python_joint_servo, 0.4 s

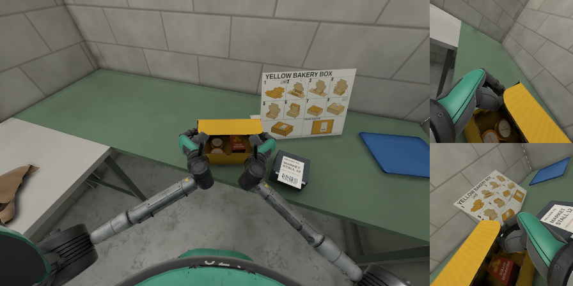R joints 11 22 -44 108 -50 -72 154, 528 -119 138, 90 28 -32, 30 -95 0, 0, tips 17 42 123, 20 55 125, 3 52 125, -12 49 119, -27 50 109. L joints 18 24 -53 108 -47 -80 158, 522 104 142, 91 -26 -32, -28 -96 -1, 0, tips 15 -39 124, 21 -53 126, 4 -53 125, -12 -50 120, -27 -49 110. Torso joints 316. Base. Head 4 46. Camera 103 6 569, 65 5 -76, 7 -100 0
right.servo_j([0.199, 0.379, -0.765, 1.894, -0.870, -1.251, 2.691])
right.gripper.move(0.000)
right.move_thumb(0.017, 0.042, 0.123)
right.move_index(0.020, 0.055, 0.125)
right.move_middle(0.003, 0.052, 0.125)
right.move_ring(-0.012, 0.049, 0.119)
right.move_little(-0.027, 0.050, 0.109)
left.servo_j([0.321, 0.419, -0.923, 1.884, -0.821, -1.404, 2.761])
left.gripper.move(0.000)
left.move_thumb(0.015, -0.039, 0.124)
left.move_index(0.021, -0.053, 0.126)
left.move_middle(0.004, -0.053, 0.125)
left.move_ring(-0.012, -0.050, 0.120)
left.move_little(-0.027, -0.049, 0.110)
torso.move(0.316)
base.move(0.000, 0.000, 0.000)
head.move(0.071, 0.802)

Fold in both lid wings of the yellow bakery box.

right.servo_j([0.205, 0.380, -0.768, 1.890, -0.847, -1.236, 2.675])
right.move_thumb(0.016, 0.079, 0.101)
right.move_index(0.019, 0.029, 0.112)
right.move_middle(0.005, 0.041, 0.118)
right.move_little(-0.027, 0.051, 0.109)
left.servo_j([0.323, 0.422, -0.925, 1.882, -0.788, -1.380, 2.743])
left.move_thumb(0.012, -0.051, 0.119)
left.move_index(0.020, -0.037, 0.120)
left.move_middle(0.004, -0.052, 0.125)
left.move_ring(-0.012, -0.048, 0.119)
head.move(0.069, 0.802)
